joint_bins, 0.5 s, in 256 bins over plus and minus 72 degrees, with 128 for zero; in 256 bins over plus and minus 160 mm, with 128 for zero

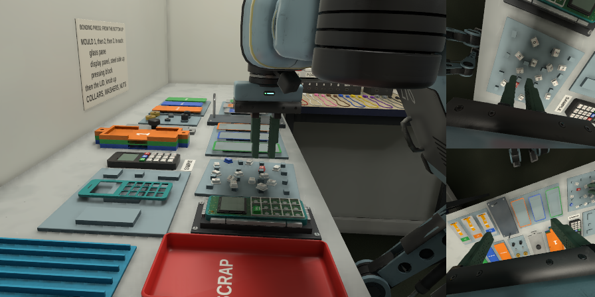R joints 158 34 -88 102 -53 105 -107, 409 -139 322, 0 0 -100, 0 100 0, 110. L joints 121 46 -90 125 92 -91 -1, 414 179 55, 0 1 -100, 98 18 0, 18. Torso joints 372. Base. Camera 399 785 250, 14 -94 -31, -99 -15 2

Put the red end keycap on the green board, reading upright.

128 128 128 128 128 128 128 255 125 120 126 125 124 130 111 41 128 128 128 128
